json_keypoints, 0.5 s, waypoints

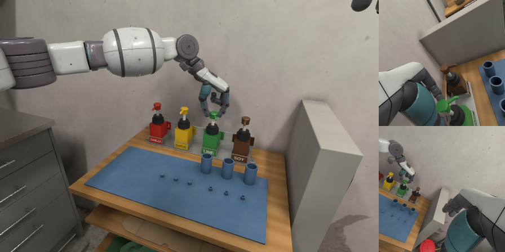R 521 -330 509, 0 0 -100, 100 0 0, 119, tips 21 -14 152, 30 130 154, 6 130 155. L 937 -32 178, 1 1 -100, -46 89 0, 12, tips 22 -36 153, 23 -81 154, 9 -56 78. Camera 255 -270 472, 80 40 -44, 46 -89 2
{"right": {"points": [520.6, -330.2, 628.9, 451.1, -330.2, 508.9, 590.1, -330.3, 508.9], "thumb": [21.3, -13.6, 151.9], "index": [29.9, 129.6, 153.6], "middle": [5.8, 130.3, 154.5]}, "left": {"points": [935.6, -32.7, 297.9, 929.3, -17.4, 178.0, 944.2, -45.8, 177.9], "thumb": [21.7, -36.4, 152.8], "index": [23.0, -81.5, 154.1], "middle": [9.0, -56.2, 78.4]}}

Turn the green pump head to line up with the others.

{"right": {"points": [520.5, -330.6, 628.8, 451.0, -330.3, 508.8, 590.0, -330.3, 508.8], "thumb": [21.2, -13.5, 151.9], "index": [30.0, 129.5, 153.6]}, "left": {"points": [936.2, -33.0, 297.0, 936.1, -22.6, 177.1, 937.9, -42.6, 177.0], "thumb": [22.4, -43.5, 151.2], "index": [23.8, -74.4, 152.5], "middle": [9.0, -56.3, 78.5]}}
